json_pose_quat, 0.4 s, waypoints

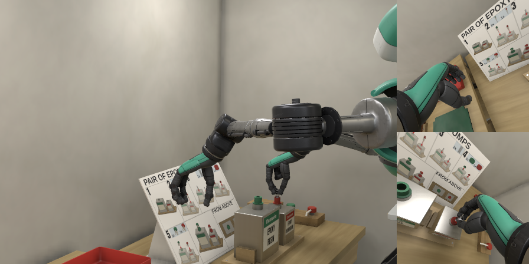R 478 -197 178, 0 0 -100, 99 -12 0, 4, tips 15 37 124, 24 56 126, 6 55 125, -10 43 56, -22 42 51. L 527 247 246, -1 0 -100, -100 -5 1, 48, tips 15 -16 124, 21 -78 125, 4 -79 125, -12 -79 122, -27 -81 109. Base. Camera -236 1603 674, 48 -86 -16, -87 -49 1
{"right": {"position": [0.478, -0.197, 0.178], "rotation": [0.001, 0.749, 0.662, -0.002], "gripper": 0.004, "thumb": [0.015, 0.037, 0.124], "index": [0.024, 0.056, 0.126], "middle": [0.006, 0.055, 0.125], "ring": [-0.010, 0.043, 0.056], "little": [-0.022, 0.042, 0.051]}, "left": {"position": [0.527, 0.247, 0.246], "rotation": [0.002, 0.723, -0.691, -0.002], "gripper": 0.048, "thumb": [0.015, -0.016, 0.124], "index": [0.021, -0.078, 0.125], "middle": [0.004, -0.079, 0.125], "ring": [-0.012, -0.079, 0.122], "little": [-0.027, -0.081, 0.109]}, "base": [0.000, 0.000, 0.000]}

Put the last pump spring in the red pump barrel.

{"right": {"position": [0.477, -0.196, 0.172], "gripper": 0.000, "thumb": [0.015, 0.044, 0.122], "index": [0.022, 0.051, 0.124], "middle": [0.006, 0.052, 0.124], "little": [-0.021, 0.042, 0.051]}, "left": {"ring": [-0.012, -0.078, 0.122], "little": [-0.027, -0.082, 0.109]}}
